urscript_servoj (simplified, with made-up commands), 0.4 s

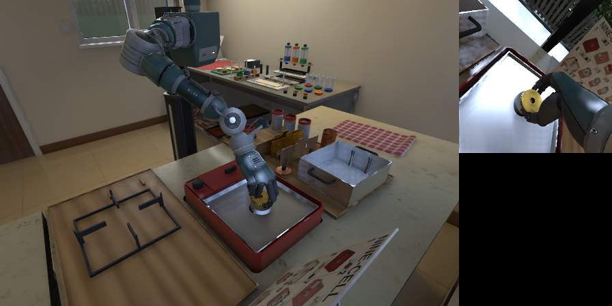R joints 84 62 -116 74 60 -32 57, 616 -448 830, -1 -1 -100, 94 -34 -1, 48, tips 15 13 124, 24 76 126, 6 74 125, -10 43 56, -22 42 51. Torso joints 715. Base. Camera 831 -929 1277, -47 72 -50, 84 54 -2
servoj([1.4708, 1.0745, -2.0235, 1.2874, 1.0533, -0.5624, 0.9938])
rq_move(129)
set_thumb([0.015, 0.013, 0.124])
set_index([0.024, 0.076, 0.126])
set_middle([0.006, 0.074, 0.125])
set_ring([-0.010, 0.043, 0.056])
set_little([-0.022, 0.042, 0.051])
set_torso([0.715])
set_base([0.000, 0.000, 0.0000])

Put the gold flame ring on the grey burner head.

servoj([1.4209, 1.0450, -2.0173, 1.2395, 1.0393, -0.5242, 1.0133])
rq_move(168)
set_thumb([0.017, 0.040, 0.119])
set_index([0.023, 0.062, 0.123])
set_middle([0.006, 0.062, 0.122])
